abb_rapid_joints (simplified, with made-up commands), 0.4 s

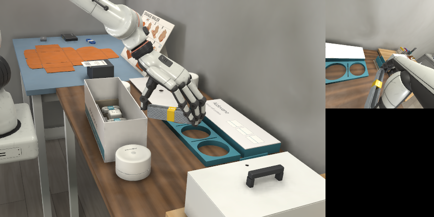R joints 30 1 118 -12 26 11, 559 -267 190, 7 7 -99, 75 -66 0, 136, tips 22 -19 171, 30 154 173, 6 152 175, -17 149 172, -39 144 147. Torso joints 472. Base. Camera 119 -1203 655, 37 84 -41, 92 -38 5
MoveAbsJ [30.2,1.5,118.2,-12.4,26.5,11.2], v10, fine, tool0;
g_MoveTo 136.3;
Set_thumb [21.6,-19.4,171.4];
Set_index [30.0,153.6,173.5];
Set_middle [6.1,151.5,175.3];
Set_ring [-17.5,149.5,172.3];
Set_little [-39.1,144.0,147.5];
Set_torso [472.5];
Set_base [0.0,0.0,0.0];

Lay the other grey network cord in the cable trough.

MoveAbsJ [32.1,-2.0,121.7,15.7,29.9,-29.2], v300, fine, tool0;
g_MoveTo 135.7;
Set_thumb [21.6,-16.4,171.8];
Set_index [29.7,148.2,175.2];
Set_middle [6.1,151.3,175.3];
Set_ring [-17.6,150.1,172.8];
Set_little [-40.0,147.3,145.5];
Set_base [-0.1,0.0,0.0];
